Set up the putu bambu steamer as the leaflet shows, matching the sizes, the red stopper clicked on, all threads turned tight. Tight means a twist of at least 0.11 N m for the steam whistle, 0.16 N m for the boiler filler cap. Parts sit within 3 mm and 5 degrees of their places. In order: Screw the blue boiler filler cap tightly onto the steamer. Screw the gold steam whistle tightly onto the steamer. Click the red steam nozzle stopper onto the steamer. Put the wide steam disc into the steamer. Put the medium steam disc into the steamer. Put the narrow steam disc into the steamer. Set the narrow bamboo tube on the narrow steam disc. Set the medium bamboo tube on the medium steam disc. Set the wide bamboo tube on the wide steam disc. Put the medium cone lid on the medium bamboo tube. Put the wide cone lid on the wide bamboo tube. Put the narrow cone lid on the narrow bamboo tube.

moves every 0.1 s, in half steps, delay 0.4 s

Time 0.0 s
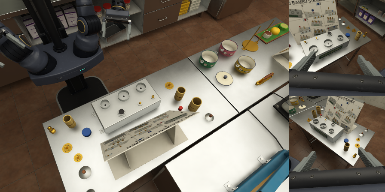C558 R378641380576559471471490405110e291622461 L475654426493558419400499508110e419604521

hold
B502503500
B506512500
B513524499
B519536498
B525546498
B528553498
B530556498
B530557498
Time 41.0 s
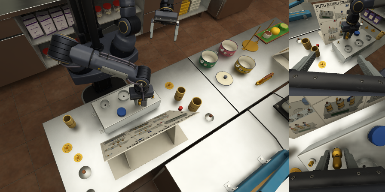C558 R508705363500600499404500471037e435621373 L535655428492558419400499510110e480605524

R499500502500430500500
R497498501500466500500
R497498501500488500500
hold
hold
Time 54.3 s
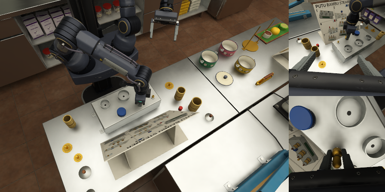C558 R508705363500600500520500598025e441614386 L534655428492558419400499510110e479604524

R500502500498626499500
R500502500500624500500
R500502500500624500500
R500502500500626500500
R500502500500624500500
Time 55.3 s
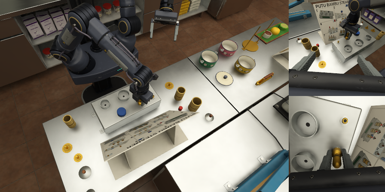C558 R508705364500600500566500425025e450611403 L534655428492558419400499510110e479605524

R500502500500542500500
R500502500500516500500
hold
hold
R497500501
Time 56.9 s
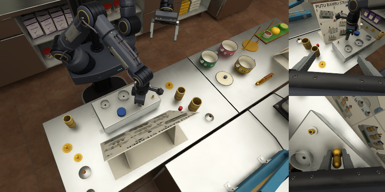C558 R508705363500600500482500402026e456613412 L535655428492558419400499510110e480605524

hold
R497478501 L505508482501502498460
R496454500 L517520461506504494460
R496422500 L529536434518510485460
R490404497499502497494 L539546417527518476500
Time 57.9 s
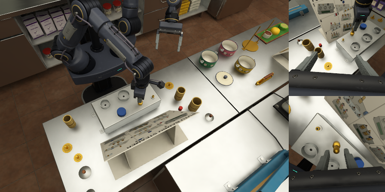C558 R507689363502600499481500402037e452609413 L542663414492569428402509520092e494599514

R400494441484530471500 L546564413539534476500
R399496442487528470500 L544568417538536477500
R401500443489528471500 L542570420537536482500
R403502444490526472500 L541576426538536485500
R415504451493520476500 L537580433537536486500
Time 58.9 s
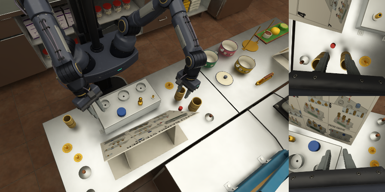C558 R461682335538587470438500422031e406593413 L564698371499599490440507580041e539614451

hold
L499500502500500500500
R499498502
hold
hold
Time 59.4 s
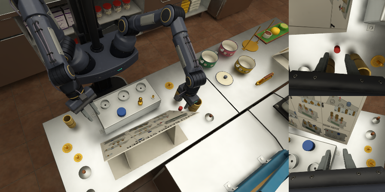C558 R457682332539586468437500422031e401594412 L566711366500600500448500586041e541626436

hold
L498496504
hold
L498496504
hold
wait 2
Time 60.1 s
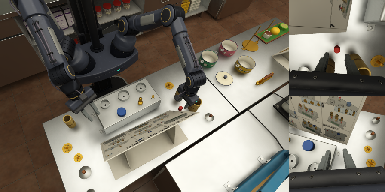C558 R457682332539586468437500422031e402594412 L567711366500600500449500586041e542626436

L499520502
L499544502
L501564503
L501564503
L498552504
L499534502
L499516502
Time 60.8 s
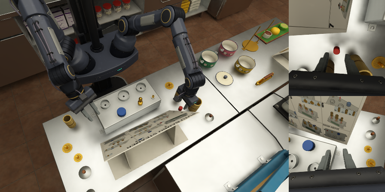C558 R457682332539586468437500422031e402594412 L566715366500600500449500586041e542628435

hold
hold
L499498502500502500469
hold
hold
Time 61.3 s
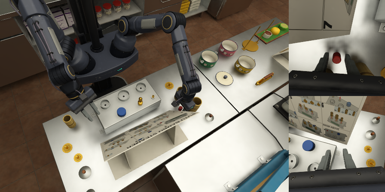C558 R457682332539587468437500422031e402594412 L567727367500600500449500586041e544632433

hold
hold
hold
hold
hold
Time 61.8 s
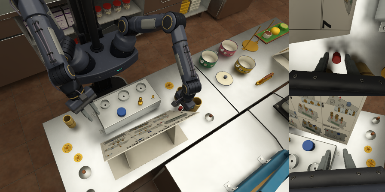C558 R457682332539587468437500422031e402594412 L567727367500600500449500586035e544632433

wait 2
L497474501
L495448502
L486414504
L470398509500498500500e481452531
L446394516
L424408522
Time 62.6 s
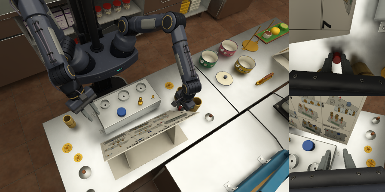C558 R458682332539587468437500422031e402594412 L566724367500600500449500586021e543630434

L403428527
L393446528
L391464529
L398480528
L427500521
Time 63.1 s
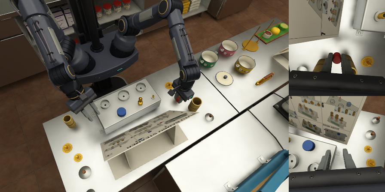C558 R457682332539587468437500422031e402594412 L556702369500600500449501586021e537618441

L459516512
L484516505
hold
hold
hold
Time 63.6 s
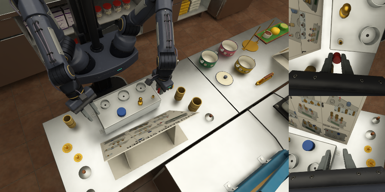C558 R457682332539586468437500422031e402594412 L531695376501600500449500586021e528608449

L489502496
L479508488
L477518487
L482522492
L490522497497500501500
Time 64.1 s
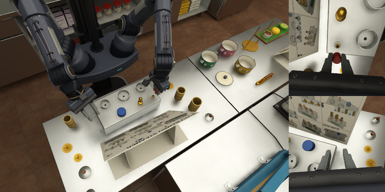C558 R457682332539586468437500422031e402594412 L529697376500600500448500586021e527608448

L496520500
L501518503
L499516502e508510493
L499508502
L499502502
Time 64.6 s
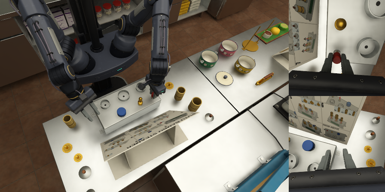C558 R457682332539586468437500422031e402594412 L525702373500600499449501586021e526609445

hold
hold
L499506502
L499510502
L499516502
L499520502
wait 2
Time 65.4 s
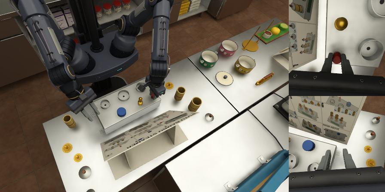C558 R457682332539586468437500422031e402594412 L525704373500600499448501586021e527610444

L501508503
L501498503
L499496502
hold
L499496502500500500500
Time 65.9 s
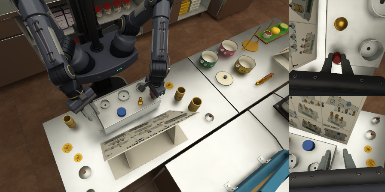C558 R457682333539586468437500422031e402594412 L525705373500600499448501586021e527610444

hold
hold
L499494502
hold
L499492502
hold
hold
L499498502
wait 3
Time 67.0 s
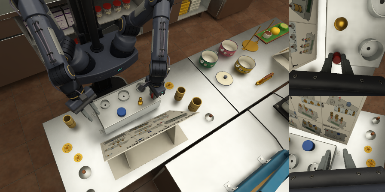C558 R457682332539586468437500422031e402594412 L525705373500600499448501586021e527610444

hold
hold
hold
hold
L499498502500500500512
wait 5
L501494503
L501468503
L507446513497494501500
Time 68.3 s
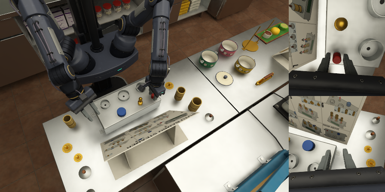C558 R457682332539586468437500422031e402594412 L525704373500600499448501586033e527610444

L528450545488472500500
L554474580480448503500
L567498598473434508500
L569514602469426510500
L566524600469426515500
L566530600469426519500
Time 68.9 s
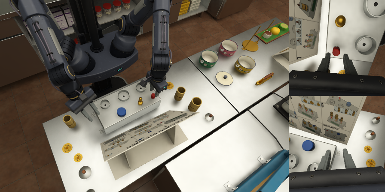C558 R457682332539587468437500422031e402594412 L527697377500600496442503581033e526606451

L564538595470430522500
L557542579475442520500
L542542553483460514500
L522532526493482505500
L507518508499496502500
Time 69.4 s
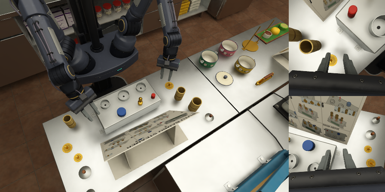C558 R457682332539587468437500422031e402594412 L545700402500595470405509529033e524599480

hold
hold
L498502499
L499520490
L499540481
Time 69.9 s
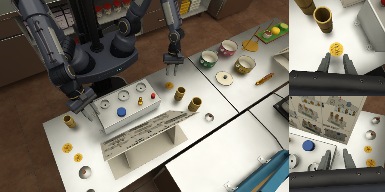C558 R458682332539587468437500422031e402594412 L554709414501591458400500498033e525600485

L499556472
L499558472
L498548478
L499530486
L497514494
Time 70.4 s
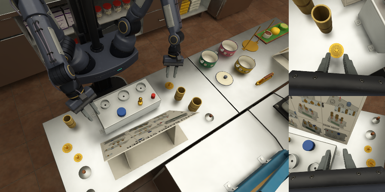C558 R457682333539586468437500422031e402594412 L554714412500591458400500499033e529601481

hold
hold
L499498502500500500467
hold
hold
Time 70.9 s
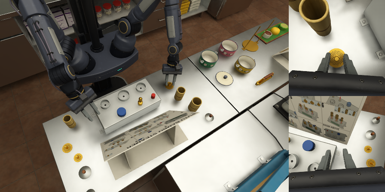C558 R458682332539586468437500422031e402594412 L554724406501591458400500498033e537606472

hold
hold
hold
hold
hold
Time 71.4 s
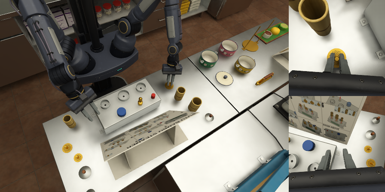C558 R457682332539587468437500422031e402594412 L554724407501591458400500498012e537606472

L497478501
L494452499500502500500
L480422491500508500500
L460406482500514500500
L436406471501518498500
L417420464503520499500
L403436456502522501500
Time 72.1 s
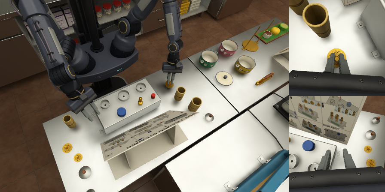C558 R458682332539587468437500422031e402594412 L553718406500591458400500500011e533604474

L398448453500524500500
L395458451500524500500e496498491
L391464449499522502500
L389470448499522502500
L387474449499524502500
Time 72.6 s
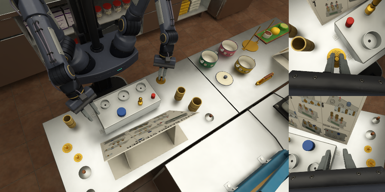C558 R457682332539587468437500422031e402594412 L534698397494591460401500517011e521598482

L390480451497522501500
L390490451497522501500
L396506452497520501500
L408524456499516502500
L439532473499510502500
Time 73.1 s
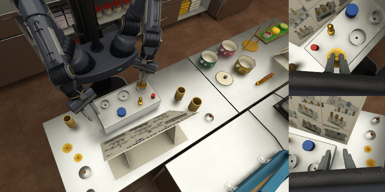C558 R457682332539587468437500422031e402594412 L506690384485591462407500537011e520597476

L472532489
L493518501
L499506502
hold
hold
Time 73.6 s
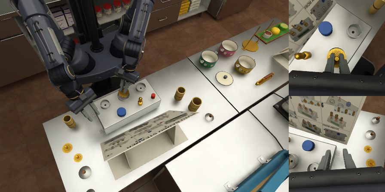C558 R457682332539587468437500422031e402594412 L485694373480591464413500549011e516599459

hold
hold
L501500503
hold
hold
L501498503
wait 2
L502508501
L502518501e492502489
L502524501e488502484
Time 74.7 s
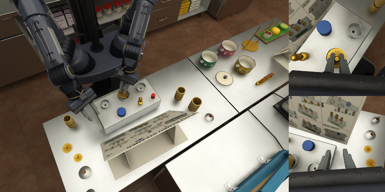C558 R457682332539586468437500422031e402594412 L485696373479591463413500549011e516599457

L499522502498500499500e488500484
L499520502e492502486
L500518504e493502487
L499512502e496502491
hold
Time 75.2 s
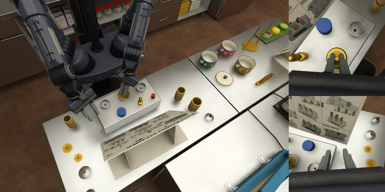C558 R457682332539587468437500422031e402594412 L485700373479591463413500549011e515600456

hold
hold
L501498503500500500510
L501498503500500500509
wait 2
L499500502
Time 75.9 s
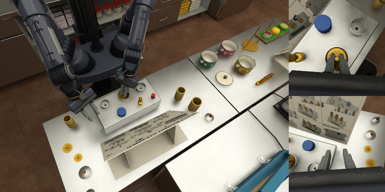C558 R457682332539586468437500422031e402594412 L485703373480591463413500549011e513600453

hold
R489504499 L500488504
R473512492500502500500 L504464509
R447524484502504501500 L524444518500496500540
R422538475502508501500 L556436531500488500540
R406550467504512502500 L587440541500482500540
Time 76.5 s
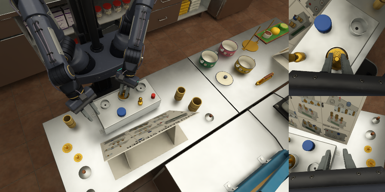C558 R457682332539586468437500422031e402594412 L485703373480591463413500549020e513600453

R403552465503512504500 L603454545500478500540
R401554464503512504500 L614468547500474500539
R401556464503512504500 L617476549500472500500
R407558465501512503500 L618482547500472500500
R418558466501510503500 L617484544498474499500
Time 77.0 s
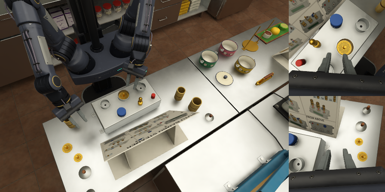C558 R440691326536587468432501427031e399595407 L498690380483590461409500541037e515597468

R436552471502508501500 L617486544498474499500
R461540479 L619488545498474499500
R482524490500502500500 L615490545497474501500
L609492542497476501500
R499500502 L590494536498484499500
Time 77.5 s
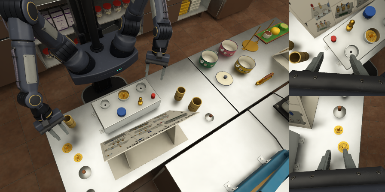C558 R416707316531589466425501434031e400601392 L531684392493590457401500516069e517597486

L564496524498492499500
L535496515
L512498507
hold
hold
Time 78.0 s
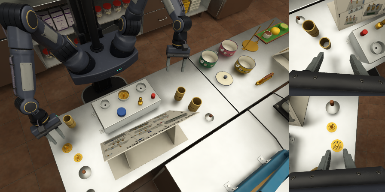C558 R414711314530589466424501434031e400602389 L555682401500589454400500499069e518597489

hold
hold
R501498503
L497498501
hold
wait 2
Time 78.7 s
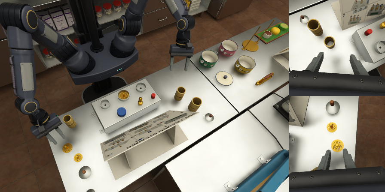C558 R414711314530589466424501434031e400602389 L558682402500589454400500499069e518597489

R506518494
R511538483
R517554477499502502500
R516556479
R515546485
R508528490498500499500
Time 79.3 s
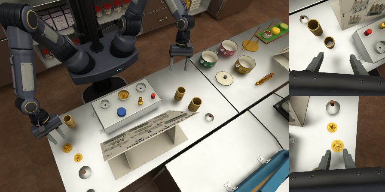C558 R414712314530589466425501434031e400603388 L557682402500589454400500499069e518597489

R505512496
hold
hold
R499498502500500500469
hold
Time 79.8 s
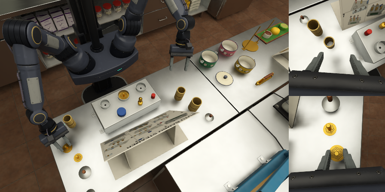C558 R418724309529589465424500435031e403610377 L557682402500589454400500499069e518597489

hold
hold
hold
hold
hold
hold
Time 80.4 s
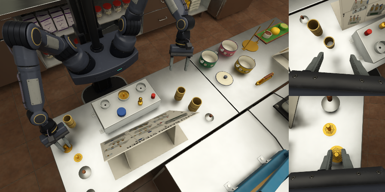C558 R418724309529589465424500435015e403610377 L557682402500589454400500499069e518597489

R501476503
R505450507500498500500
R524422522500492500500
R544412540501486503500
R566416559503480504500
R578432570503476504500
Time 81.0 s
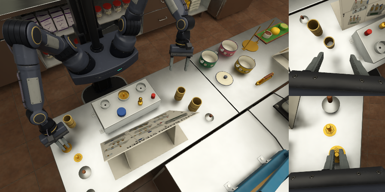C558 R419722309530589465424500435011e403609378 L557682402500589454400500499069e518597489

R586448577503474504500
R589456579504472502500
R592464582502472501500
R592470582502472501500
R592474582502474501500
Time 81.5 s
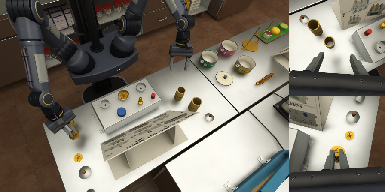C558 R433703321532590471435499424011e405599395 L557682402500589454400500499069e518597489

R593474583503474499500
R591478584501474498500
R592480585501472498500
R593482583501472498500
R593484583501472498500
